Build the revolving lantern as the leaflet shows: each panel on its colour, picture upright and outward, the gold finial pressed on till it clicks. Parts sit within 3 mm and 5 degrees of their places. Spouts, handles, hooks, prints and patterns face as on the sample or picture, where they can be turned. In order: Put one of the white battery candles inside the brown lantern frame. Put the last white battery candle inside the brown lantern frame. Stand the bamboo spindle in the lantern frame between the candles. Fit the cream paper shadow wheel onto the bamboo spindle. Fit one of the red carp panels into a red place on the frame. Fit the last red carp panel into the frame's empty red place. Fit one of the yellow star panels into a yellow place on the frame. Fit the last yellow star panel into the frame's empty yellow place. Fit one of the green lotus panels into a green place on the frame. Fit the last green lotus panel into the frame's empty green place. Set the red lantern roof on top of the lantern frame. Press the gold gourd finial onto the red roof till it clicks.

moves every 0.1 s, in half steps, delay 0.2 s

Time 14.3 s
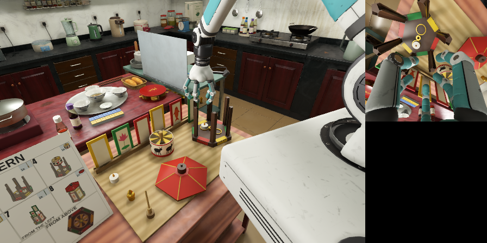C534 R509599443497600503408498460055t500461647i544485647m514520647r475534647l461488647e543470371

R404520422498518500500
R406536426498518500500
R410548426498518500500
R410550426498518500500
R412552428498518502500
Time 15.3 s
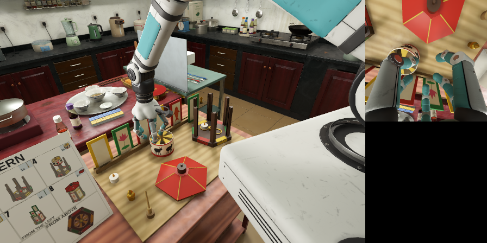C534 R458620403499600501400500493055t500461647i544485647m514520647r475534647l461488647e512483358

R410550428498518502500
R414550428500518502500
R423546434500516500500
R433540443498512500500
R457534463498508502500
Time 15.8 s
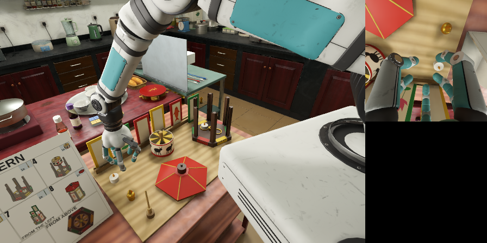C534 R434634384501600501400501510055t500461647i544485647m514520647r475534647l461488647e497499350

R482530482500504502500
R496516494
hold
hold
hold
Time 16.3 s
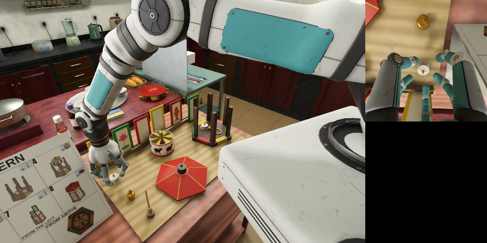C534 R427641379500600500401500514055t500461647i544485647m514520647r475534647l461488647e494507347

hold
hold
R504498500
hold
R504496500
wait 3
R502512500
R502526500
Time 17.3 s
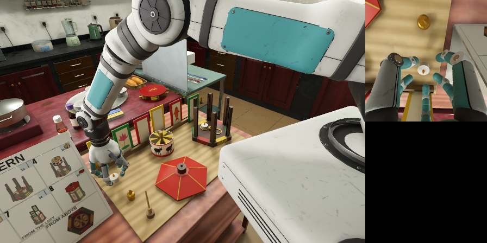C534 R427641379500600500401500514055t500461647i544485647m514520647r475534647l461488647e494507347

R502534500
R500532502
R502530500
R502524500
R502514498
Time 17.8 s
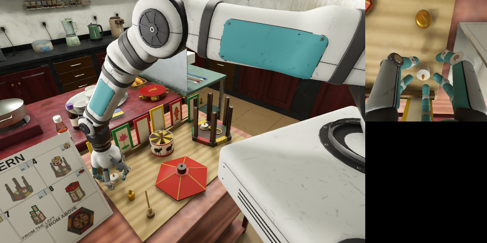C534 R427649380500600500401500514055t500461647i544485647m514520647r475534647l461488647e492515348

hold
hold
hold
Ri508498501m498497501r504496500l504501501
hold
Ri508498501m498497500l505501500
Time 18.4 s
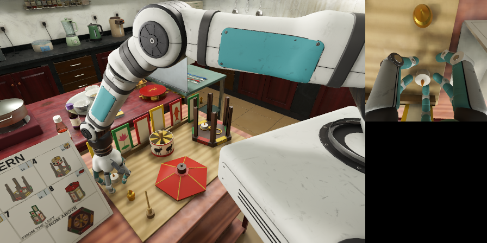C534 R427652379500600500401500514055t500461647i544485647m514520647r475534647l461488647e492516348

Ri508497500m498497500l506502499
Ri508497500m498497500
Ri508497500m498497500
Ri508497500m498497500
Ri508497500m498497500
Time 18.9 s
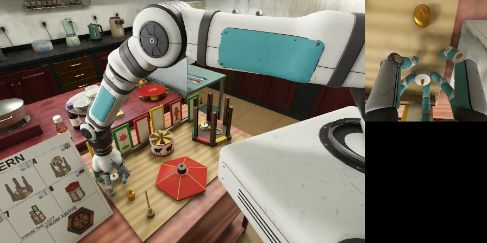C534 R427652379500600500401500514048t500461647i557481648m511516648r479530647l468490647e492516348

Ri509497499m498497500
Ri509498499m498497500
Ri508498499m498497500
Rm497497500
Ri504498500l501501500
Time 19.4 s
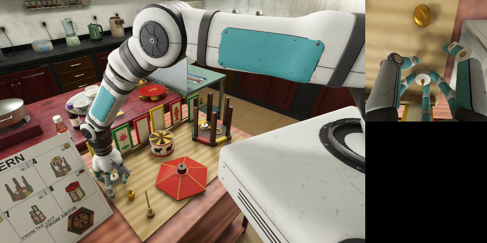C534 R427652379500600500401500514045t500461647i569478647m510513648r479530647l469490647e492516348

Ri504499500m496497499
R504494500m496497498l502502500
R504478500500502500500i504499500l503502499
R508460504500506500500
R532446521500522500500
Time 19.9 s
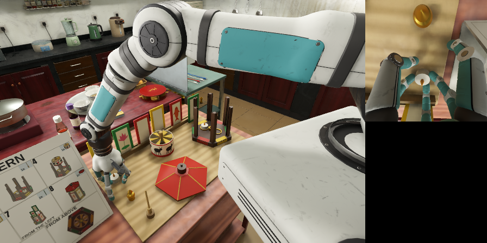C534 R427651379500600500401500514044t500461647i575476647m508511649r479530647l467490647e492515348

R563442541500540500500
R583440556500554500500
R593442562500562498500
R597442564500566498500
R595442564500566498500
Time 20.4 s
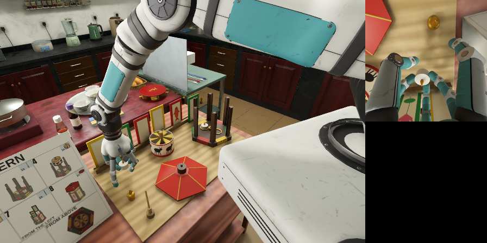C534 R441637389500600500411500545044t500461647i578475647m508511648r479530647l468490647e501497354

R595442562500564498500
R597442562500564496500
R597442564500564496500
R595442564500564498500
R595442564500564498500
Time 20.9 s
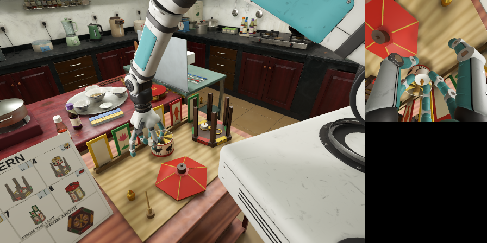C534 R467622407502600499453501588044t500461647i578475647m508511648r479530647l468490647e517481362

R597440564500564496500
R597442564502564496500
R597444564502566496500
R599450566502566496500
R599460568502566498500
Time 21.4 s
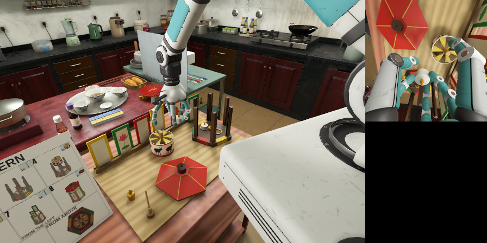C534 R492606425503600498513501599044t500461647i578475647m508511648r479530647l468490647e534471367

R601474568502566498500
R603488570502564496500
R603504568502562496500
R597520564502558496500
R575546548502544498500
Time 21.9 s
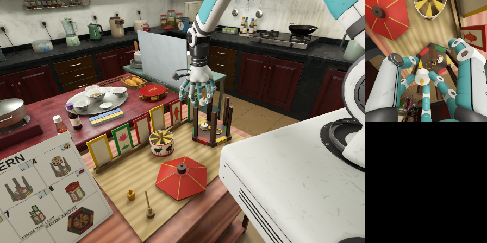C534 R519599443504600497568499573044t500461647i578475647m508511648r479530647l468490647e547471374

R549568531502530498500
R524578513502516498500
R508578504
R502576498
R502576496
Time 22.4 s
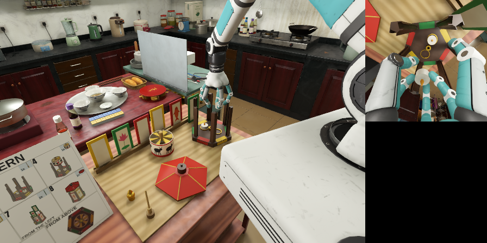C534 R534615453505600497587498549044t500461647i578475647m508511648r479530647l468490647e551484384

R502576498
R502574498
R502560500
R502540498
R500518498
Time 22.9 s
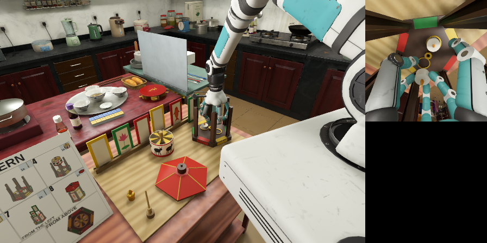C534 R534636453505600497587497549044t500461647i578475647m508511648r479530647l468490647e549498390

R500504498
hold
hold
R502510498
R502520496
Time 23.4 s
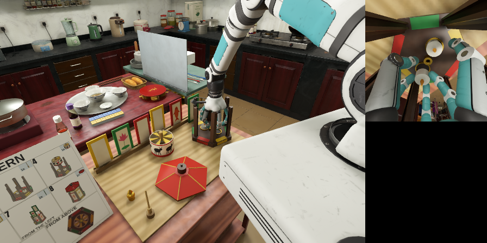C534 R534640453505600497587497549044t500461647i578475647m508511648r479530647l468490647e549500391

R500522498
R500516500
R502514498
R502510498
hold
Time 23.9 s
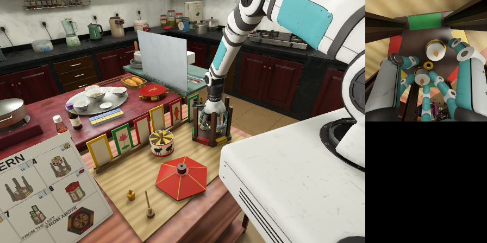C534 R533645453505600497587497549044t500461647i578475647m508511648r479530647l468490647e548504392

hold
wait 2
Ri502499500m502503501r497504500l495499500
Rl496499500
Rm502503500l497499499
R502500498m502503501r498502500l496498500
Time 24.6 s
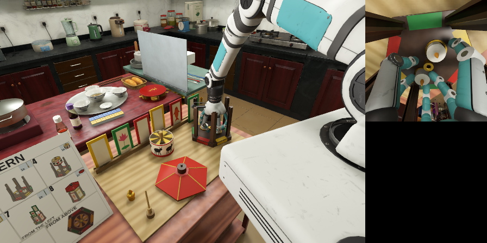C534 R533646453505600497587497549047t500461647i579474647m509512649r477533647l465489647e548504392

Rm502503500
Rm502503500l497499500
Rm502503500
Rm502503500
Rm502503500
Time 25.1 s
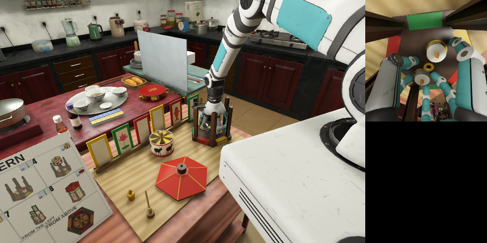C534 R533646453505600497587497549052t500461647i580474647m512516649r475534647l461488647e548505392

Rm502503500
Rm502503500
Rm502503500
Rm502503500
hold
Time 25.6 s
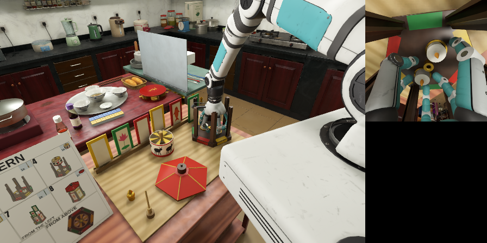C534 R533646453505600497587497549055t500461647i580474647m514520649r475535647l461488647e548505392

R500498498m501501499
Rm500500499
Rm499499499
Rm499498499
Rm499499499
hold
R502488498
R502470498
R502444498
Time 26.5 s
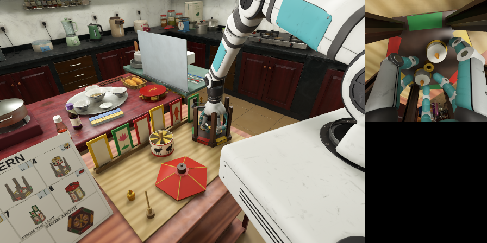C534 R533646453505600497587497549055t500461647i580474647m514520647r475535647l461488647e548504392

R502422500
R502408500
R502404498
R500404498
R500404498
